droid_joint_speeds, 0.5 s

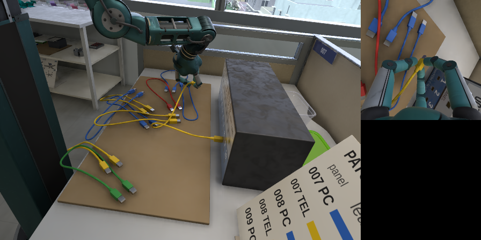R joints -26 15 74 30 -102 14, 417 271 69, 26 46 -85, 95 2 30, 15, tips 0 -17 151, 13 8 151, -12 7 150. Torso joints 762. Base. Camera 394 -535 442, -2 82 -57, 100 7 7

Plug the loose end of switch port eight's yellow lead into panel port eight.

[-0.19, -0.26, 0.64, -0.79, -0.10, 0.52, 1.00, 0.000, 0.008, -0.005, -0.007, -0.008, -0.005, 0.007, -0.007, -0.005, 0.000, 0.000, 0.000, 0.000]
